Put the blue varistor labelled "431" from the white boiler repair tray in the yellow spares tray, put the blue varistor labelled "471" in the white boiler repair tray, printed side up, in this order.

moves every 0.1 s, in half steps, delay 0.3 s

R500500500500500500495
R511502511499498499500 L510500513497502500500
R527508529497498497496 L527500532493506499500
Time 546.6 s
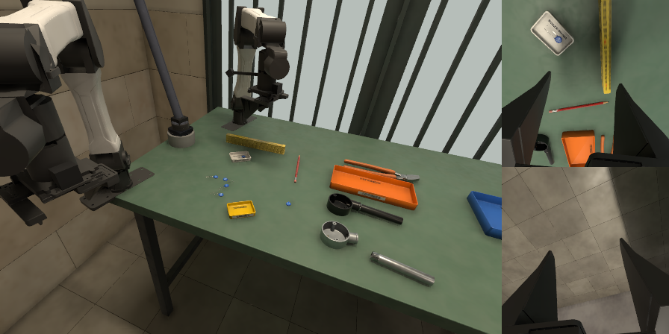C533 R422578332499600499556501583075 L503577452499600501556500583075

R549514559496494496500 L552500565492510500500
R572518593494488494495 L574494598492512500500
R585520611494484494500 L590490617
R590522619496484493496 L596490625493514499500
R589526621497486494500 L592496624493516499500
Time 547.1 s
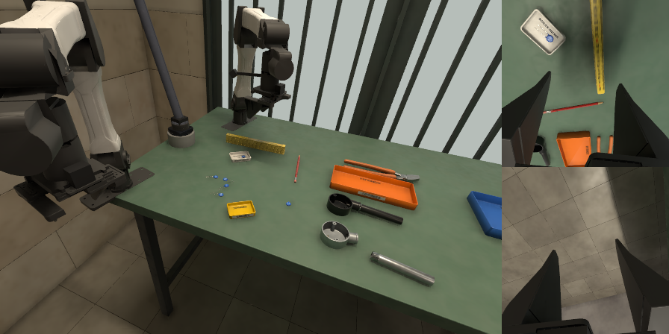C533 R425580337499600500553501585061 L508579457498600501556500583075

R590526622499488493495 L587500619493516499500
R590528625499488496500 L576502605494514500500
R589528629500488497496 L563502587496510499500
R593528628500488497500 L544502560496508499500
R599522622500490494495
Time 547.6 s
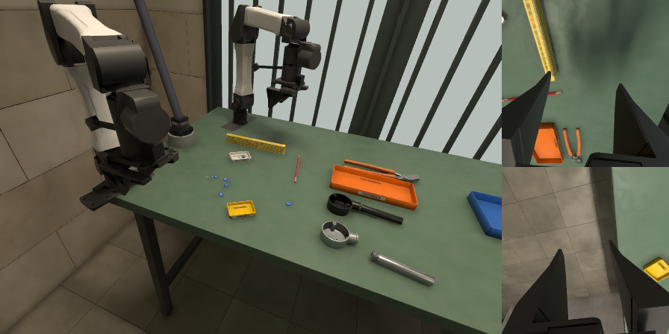C533 R442585359501600499536501593052 L526577480500600498554502584075

R602522619500490494500 L509500514
R600526618500490494496
R603524621499486493500
R604524622497486492495
R603526626499484493500
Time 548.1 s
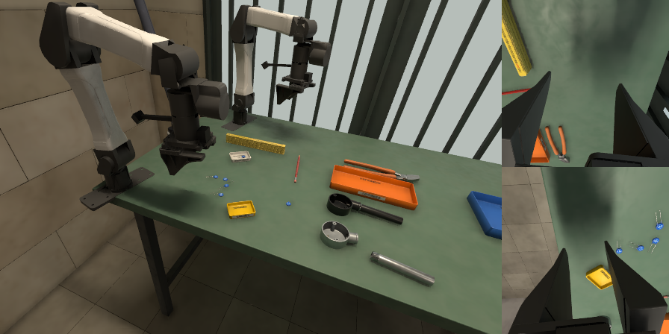C533 R458589383501600500520500598039 L534578490500600498555502583075

R602528628497484494495
R595528626497482497500
R583526624497480500496
R576524619496480501500
R575522615496480504500
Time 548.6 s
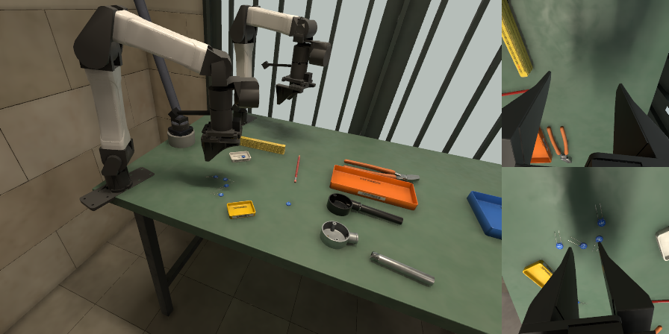C533 R475594406502600500504500600029 L534578490500600497556502583075

R573524614494476503500
R570528611496472501500
R563540601497472500500
R555552587497476497500
R537560559497480500500
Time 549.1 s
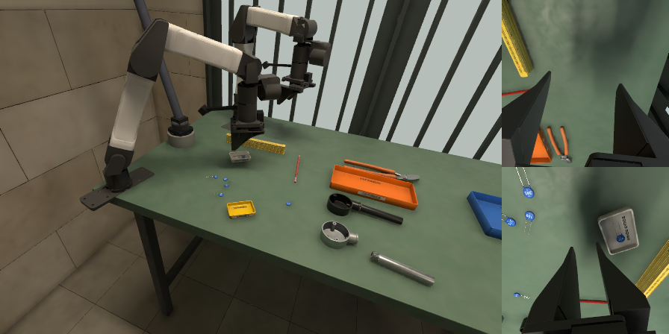C533 R491598429503600500488500599025 L534578490500600497556502583075

R512562525496486504500
R500550506494492506500
R500534497
hold
hold
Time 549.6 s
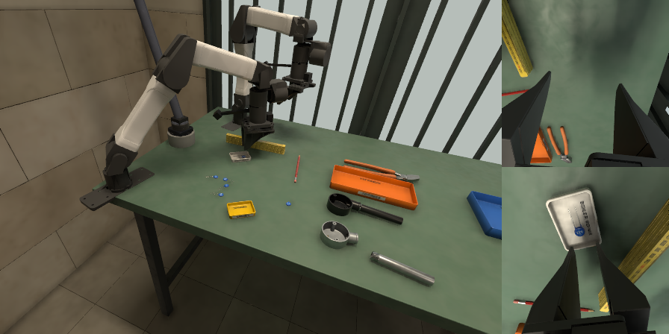C533 R499606443503600500476500597025 L534578490500600497556502583075

R497522494
R500516489499498499500
R501514482501500496500
R500526483500498497500
R501534487500498497500
R507530493501498496500
